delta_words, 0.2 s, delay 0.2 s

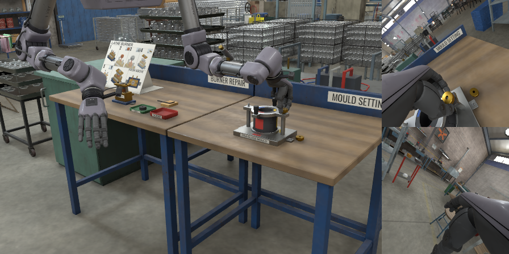R -276 411 1050, 5 95 -29, 21 -30 -93, 96, tips 15 -12 123, 26 105 124, 5 106 125, -16 106 122, -40 102 103. L 329 427 1375, 0 100 0, -61 0 -80, 25, tips 15 -27 125, 22 -67 125, 5 -66 125, -11 -40 66, -27 -38 59. Base. Camera 552, -1 33 94, 100 4 0

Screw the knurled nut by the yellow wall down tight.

R right 0 L down 1 cw 27 close 20t503470488i499515495m500514494r500500497l500500497 B500500500
